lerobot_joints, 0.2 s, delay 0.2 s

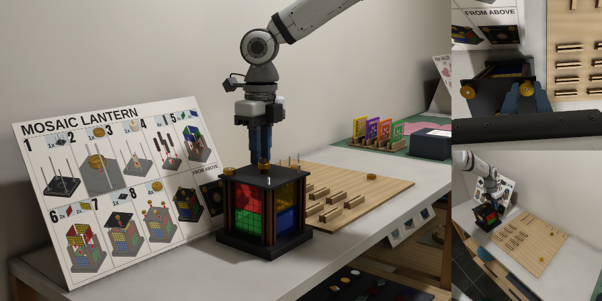R joints -23 39 84 0 57 -150, 625 238 155, 0 0 -100, -13 -99 0, 22. Torso joints 544. Camera 119 1107 423, 55 -80 -24, -83 -56 -2
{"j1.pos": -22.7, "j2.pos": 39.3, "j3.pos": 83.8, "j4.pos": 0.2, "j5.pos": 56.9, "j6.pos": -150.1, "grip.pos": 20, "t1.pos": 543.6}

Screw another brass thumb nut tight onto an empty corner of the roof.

{"j1.pos": -22.7, "j2.pos": 39.2, "j3.pos": 84.1, "j4.pos": 0.2, "j5.pos": 56.6, "j6.pos": -97.2, "grip.pos": 12, "t1.pos": 543.6}
